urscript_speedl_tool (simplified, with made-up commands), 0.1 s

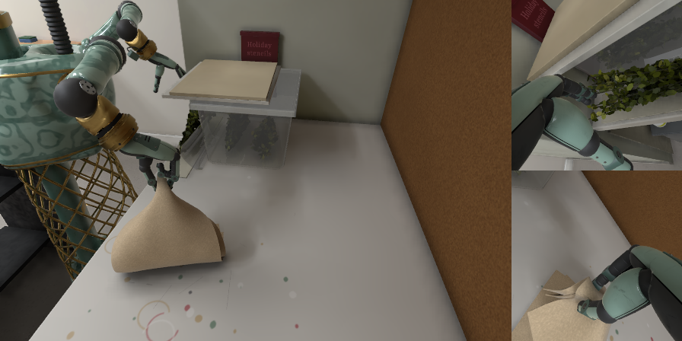R -161 338 444, 0 100 0, 99 0 11, 5, tips 12 23 104, 14 43 105, 5 38 53. L -271 335 959, 0 100 0, -92 0 -39, 81, tips 13 10 103, 18 -89 104, 3 -89 105. Camera 482, 0 57 83, 100 -1 0

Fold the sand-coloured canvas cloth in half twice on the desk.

right: speedl(in_tool([-0.039, 0.007, 0.045, -0.01, -0.08, -0.04]), a=5)
right: rq_move(254)
right: set_thumb([0.000, 0.000, 0.000])
right: set_index([0.000, 0.000, 0.000])
right: set_middle([0.000, 0.000, 0.000])
left: speedl(in_tool([0.000, 0.000, 0.000, 0.00, 0.00, 0.00]), a=5)
left: rq_move(0)
left: set_thumb([0.000, 0.000, 0.000])
left: set_index([0.000, 0.000, 0.000])
left: set_middle([0.000, 0.000, 0.000])
